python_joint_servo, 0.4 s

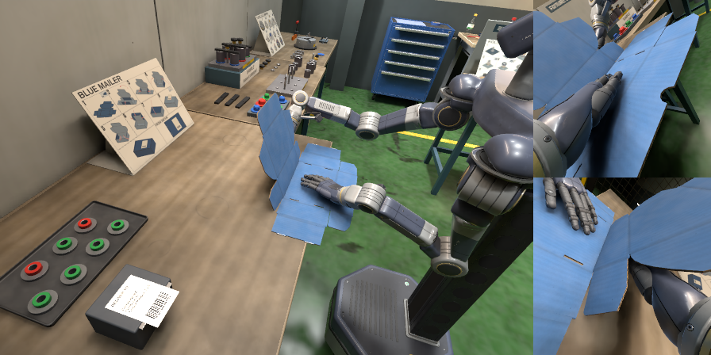R joints 22 61 -41 47 82 -85 -73, 612 -122 845, 4 20 -98, 15 97 21, 29, tips 56 104 74, 27 143 97, 5 153 102, -18 145 97, -40 124 85. L joints 63 -13 -68 120 22 -71 -41, 418 38 807, 25 -20 -95, -71 63 -32, 29, tips 55 -104 74, 27 -143 97, 5 -153 102, -18 -144 99, -39 -122 86. Torso joints 496. Base. Camera 424 839 1481, 20 -77 -61, -95 -30 8
right.servo_j([0.391, 1.073, -0.708, 0.822, 1.432, -1.477, -1.273])
right.gripper.move(0.029)
right.move_thumb(0.056, 0.104, 0.074)
right.move_index(0.027, 0.143, 0.097)
right.move_middle(0.005, 0.153, 0.102)
right.move_ring(-0.018, 0.145, 0.097)
right.move_little(-0.040, 0.124, 0.085)
left.servo_j([1.107, -0.219, -1.195, 2.091, 0.391, -1.237, -0.709])
left.gripper.move(0.029)
left.move_thumb(0.055, -0.104, 0.074)
left.move_index(0.027, -0.143, 0.097)
left.move_middle(0.005, -0.153, 0.102)
left.move_ring(-0.018, -0.144, 0.099)
left.move_little(-0.039, -0.122, 0.086)
torso.move(0.496)
base.move(0.000, 0.000, 0.000)

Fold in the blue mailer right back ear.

right.servo_j([0.463, 1.076, -0.728, 0.807, 1.461, -1.509, -1.326])
right.move_little(-0.040, 0.125, 0.084)
left.servo_j([1.134, -0.157, -1.265, 2.064, 0.360, -1.275, -0.621])
left.gripper.move(0.014)
left.move_thumb(0.055, -0.104, 0.075)
left.move_index(0.027, -0.140, 0.100)
left.move_middle(0.002, -0.139, 0.116)
left.move_ring(-0.019, -0.141, 0.099)
left.move_little(-0.040, -0.123, 0.085)
torso.move(0.495)
